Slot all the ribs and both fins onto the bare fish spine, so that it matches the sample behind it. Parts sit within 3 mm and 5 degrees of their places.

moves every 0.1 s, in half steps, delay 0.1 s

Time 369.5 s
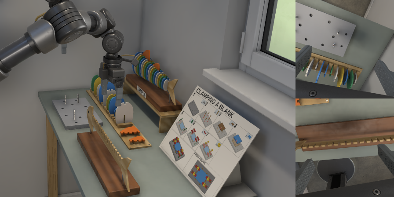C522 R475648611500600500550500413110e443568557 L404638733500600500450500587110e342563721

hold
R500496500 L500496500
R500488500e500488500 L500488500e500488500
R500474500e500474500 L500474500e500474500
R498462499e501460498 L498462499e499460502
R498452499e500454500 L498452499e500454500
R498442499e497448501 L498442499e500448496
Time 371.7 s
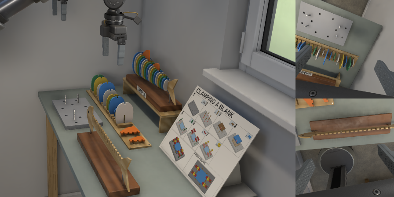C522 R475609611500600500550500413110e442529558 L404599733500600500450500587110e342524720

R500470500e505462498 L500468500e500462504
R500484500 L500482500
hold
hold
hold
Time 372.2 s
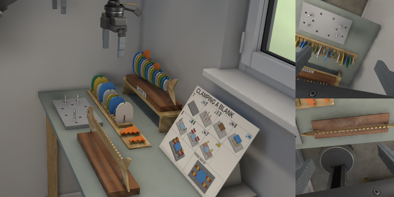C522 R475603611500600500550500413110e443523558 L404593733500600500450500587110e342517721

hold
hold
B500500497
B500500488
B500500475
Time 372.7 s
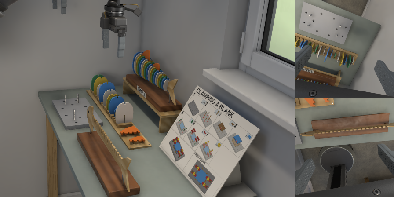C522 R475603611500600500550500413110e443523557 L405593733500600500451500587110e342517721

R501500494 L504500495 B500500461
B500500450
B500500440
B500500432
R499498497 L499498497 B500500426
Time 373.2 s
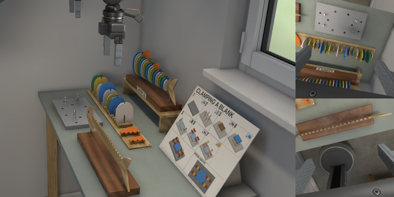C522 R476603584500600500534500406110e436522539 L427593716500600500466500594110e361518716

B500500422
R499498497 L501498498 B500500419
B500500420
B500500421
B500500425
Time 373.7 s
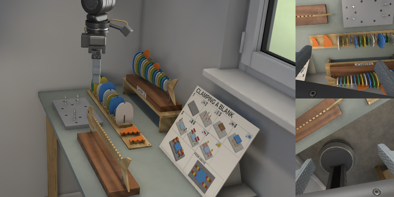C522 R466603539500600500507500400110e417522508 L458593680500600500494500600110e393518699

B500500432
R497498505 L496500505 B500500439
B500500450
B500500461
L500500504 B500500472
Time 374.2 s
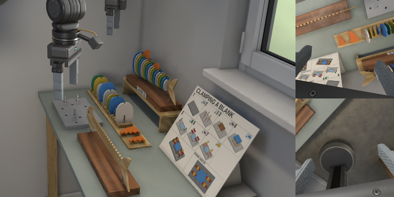C522 R452603510500600500486500401110e394522487 L472593649500600500514500599110e416518678

R503500504 B500500485
R504498506 L499500506 B505500496
B517500501
B532500501
R510506498 B543500500
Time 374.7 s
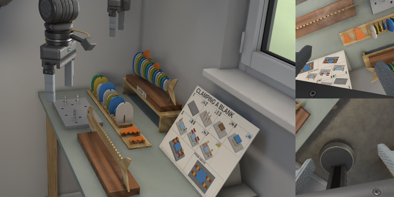C522 R451602503501600500481500402110e392523483 L477592641501600500519500598110e422517673

B548500500
B546500500
B536500500
B522500500
hold
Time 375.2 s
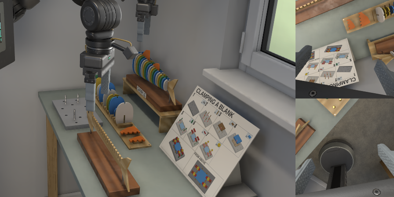C522 R474604498499600500481500402110e413523479 L501594636499600500520500598110e444518669

hold
hold
R491496500
hold
hold
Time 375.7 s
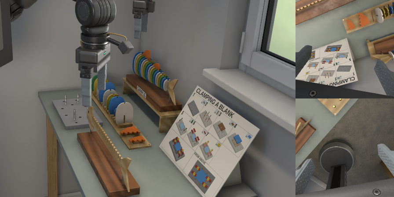C522 R472602499501600500481500402110e415522479 L498592637501600500520500598110e446517669

hold
hold
hold
hold
hold
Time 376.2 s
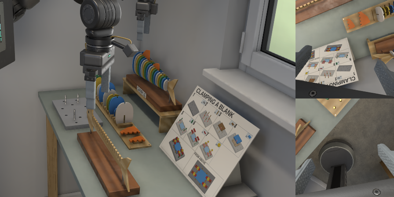C522 R474603498500600500481500402110e415523479 L501593637500600500519500598110e446518668

L502512510502502501494
L498522523501506503500
L483538549503512504500
L470550570503518504500
L463562589505522504500
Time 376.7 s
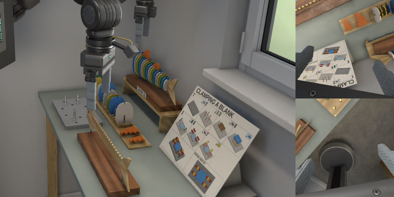C522 R475603498500600500481500402110e415523479 L500597640499600501523499597104e446519672

L465568594504524506500
L468572593504524506500e486528571
L466574593504524506500
L464572592505524504500e487544572
L464570593506524505500e487552572
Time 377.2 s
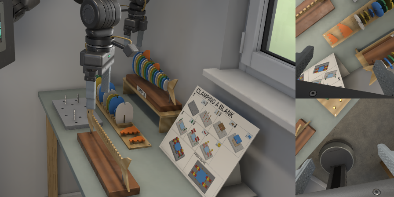C522 R474603498500600500481500402110e415523479 L490615665495600505543498590104e443526690

L464570596506524505500
L466570597506524505500e483558567
L465570594505524507500
L465572594504524506500
L466572593505524504500e475558557
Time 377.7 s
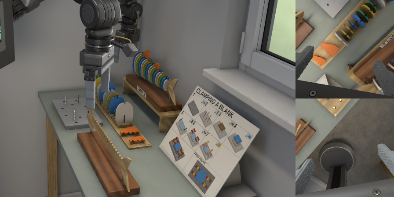C522 R474603499500600500481500402110e415523479 L482632688491599511561497579104e439539707

L465572594505524504500e474560554
L465570594506524505500e470562552
L465570594506524505500e467558549
L465572594506524505500e467562546
L467572595506526505500e463564544
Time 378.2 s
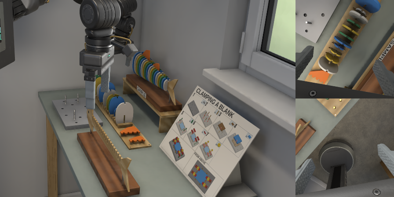C522 R474603499500600500481500402110e415523479 L473649710490598516576497565104e432553720

L467570595505524504500e462570542
L466570593505524504500e459566538
L466568593505524504500e459562534
L469566587505524504500e465556527
L473556578505520503500e471542519
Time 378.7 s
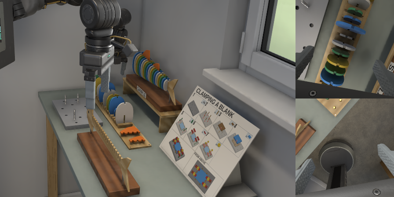C522 R474603499500600500481500402110e415523479 L465667733489597522588499548104e423569729

L478546563505516503500e480528515
Re500502500 L486532542504510502500e485522508
L490520526502506501500
hold
L498502504
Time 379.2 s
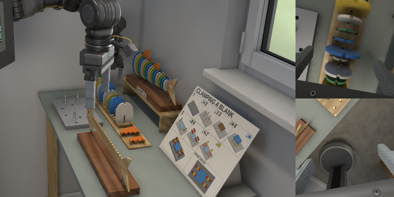C522 R474603498500600500481500402110e415523479 L461676745489596525592500538104e418576733

L500500500
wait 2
L500512500
L498530499
Re502500501 L498558499e516528490
L497578501e522542486
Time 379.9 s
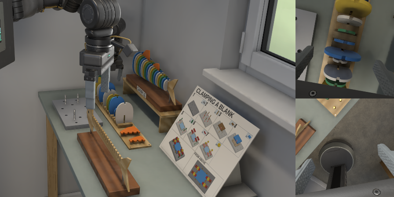C522 R474603498500600500481500402110e415523479 L461678745489596525592500538104e418577732

L499582502e521544484
L500572500
L500550500498502499500
L498532499
L500514500
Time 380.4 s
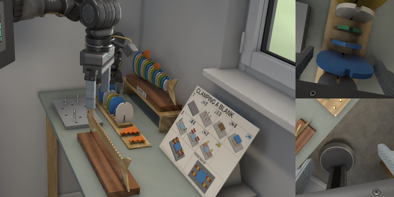C522 R474603499500600500481500402110e415523479 L460695746489596526592500538104e424586728

hold
L500500500
L500500500500500500474
hold
hold
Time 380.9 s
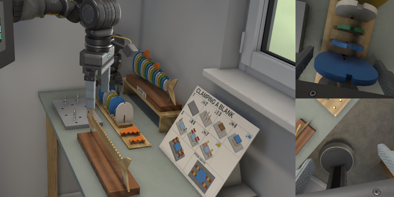C522 R474603498500600500481500402110e415523479 L460698746490596525593500538103e424587728

hold
L498496499
L498486499
L501468498
L502440496500500500504
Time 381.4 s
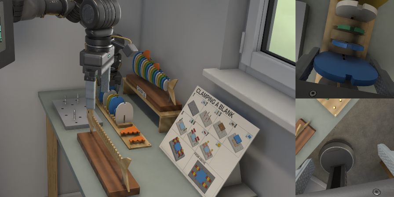C522 R474603499500600500481500402110e415523479 L460697746489596525593500538085e424587728

L499412493
L497394479
L496390462
L497402438
Re498500499 L495418418e503470499
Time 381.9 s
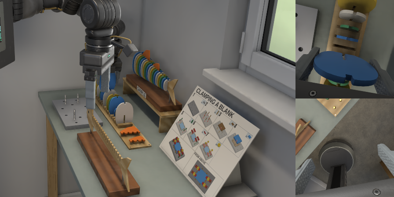C522 R474603499500600500481500402110e415523479 L460677742490596525593500538085e416579733

Re498500499 L496442398e527464486
L496458385e544460474
L493474381e554462466
L492482378e562468459
L492488378e568472451
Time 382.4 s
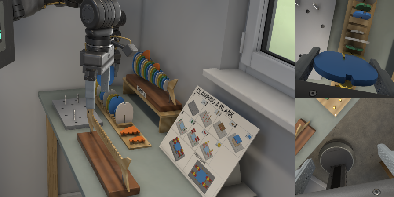C522 R474603498500600500481500402110e415523479 L459663718490596525593500537085e422571730

L493488377e577466437
L491488376e578466431
L493488377e579464420
L491488376500500500500e579464410
L491488376e578468400
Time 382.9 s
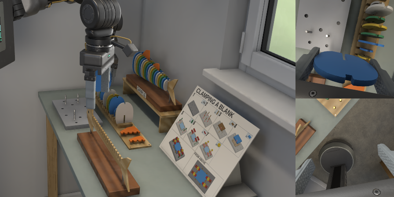C522 R474603499500600500481500402110e415523479 L458660690490596525593500538085e439563716

L491486376
L493488377
L494488379e559470384
L494490384e551468382
L494490402e536476402
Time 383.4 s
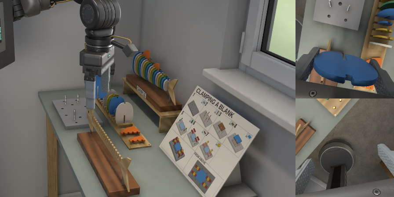C522 R474603498500600500481500402110e415523479 L457657663490596526593499538085e456557691

L494492417e526492424
L497494443
L497498465
L498498486
hold
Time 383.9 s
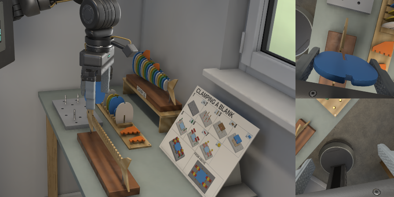C522 R474603498500600500481500402110e415523479 L456655642490596526593500538085e462553674

hold
L500500500
hold
L500506500
L499518502
L497540501500502500500
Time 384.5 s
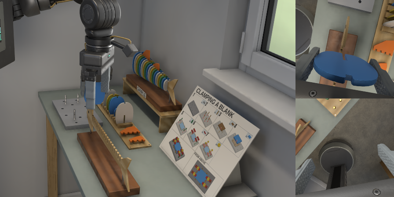C522 R474603498500600500481500402110e415523479 L456655642490596525593500538085e462554673

L497564501
L496578500
L498580499
L499574497e510554485
L500570500e507550486
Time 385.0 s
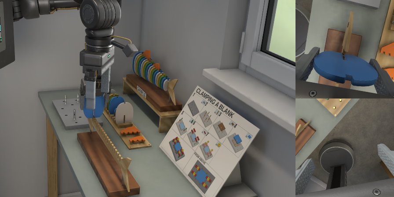C522 R474603498500600500481500402110e415523479 L455672642490596526593500537085e465566671

L500564500
L500558500
L500546500e499550502
L498532499e497542512
L498520499498500499500
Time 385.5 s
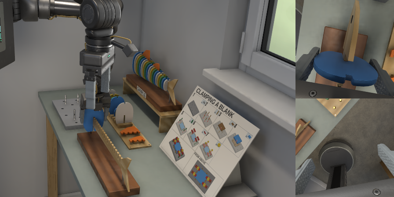C522 R474603498500600500481500402110e415523479 L455686642490596526593500537085e466577669

hold
L498502499
hold
hold
L500500500
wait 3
L500500500500500500516
hold
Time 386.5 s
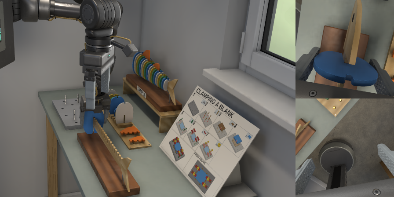C522 R474603498500600500481500402110e415523479 L455687642490596525593500537085e466581670

hold
hold
hold
L500488500
L500472500
L500442500
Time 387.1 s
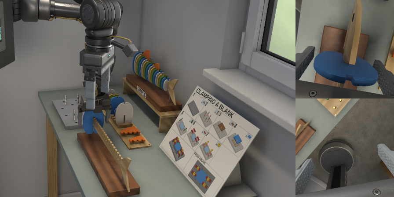C522 R474603498500600500481500402110e415523479 L455687642490596525593500537101e466581670

L498416499
L503402504
L506404510e489424523
L519430529e484440537
L535462552e480464546
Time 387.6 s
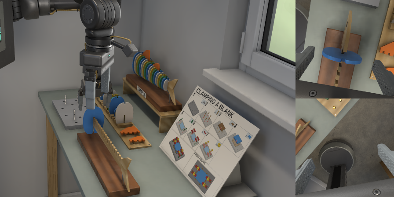C522 R474603498500600500481500402110e415523479 L456668642491596525593500537101e464567674

L550498575
L561522590
L566536597
L567538599502498501500
L566538597e483520539
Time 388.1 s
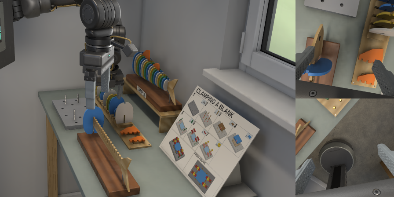C522 R474603498500600500481500402110e415523479 L466666657490596525593500537101e459565688

L565536594e486518533
L559532584e490518522
L548528570e492524516
L535522551e494526513
L524510534e495518511
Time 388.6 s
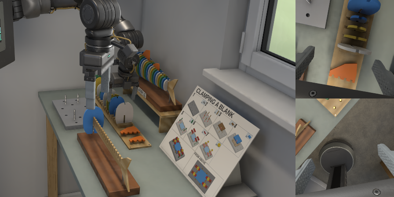C522 R474603498500600500481500402110e415523479 L482675681489596525593501538101e456570695

L512506517e497514507
hold
hold
hold
hold
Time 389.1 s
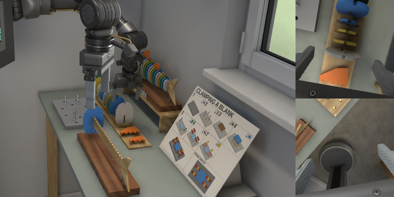C522 R474603498500600500481500402110e415522479 L485677686489596526593500537101e455573697

L498512499
L498528499
L500556500
L503576499e504560487
L500582500e501570489
L500572500e497568492
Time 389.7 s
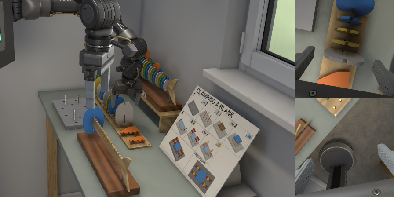C522 R474603498500600500481500402110e415522479 L485686685489596526593500537101e456580695

L500550500e495548496
L498532499498500499500e501530494
L500514500e502510496
Le500504500
hold
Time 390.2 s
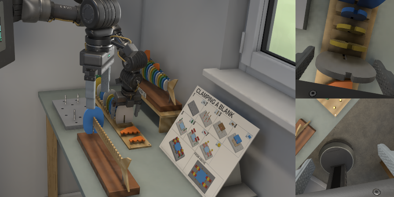C522 R474603499500600500481500402110e415522479 L485698685489596525593501538101e456590693

L500498500500498500474
L498500499
L498500499500500500500
hold
L500498500
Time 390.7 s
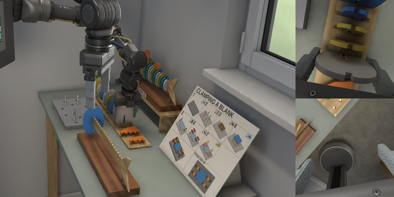C522 R474603499500600500481500402110e415523479 L485698685489596525592501538083e456590693

L500486500
L500468500
L499438497500500500504
L495412491
L486396478
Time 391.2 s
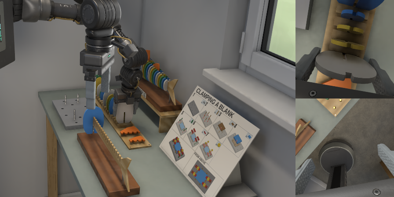C522 R474603499500600500481500402110e415523479 L485692685489596525593500538082e455587696

L478394463e499426511
L467402444e507412490
L459412429e512418475
L449430413e517430461
L443448408e520444450
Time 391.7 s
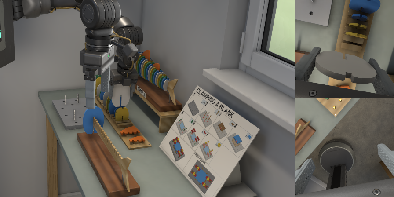C522 R474603499500600500481500402110e415522479 L480669675490596525593500538082e455569697

L442456400e523450438
L442460400e524448423
L442466400500502500500e523456420
L443468403e521466421
L448478415
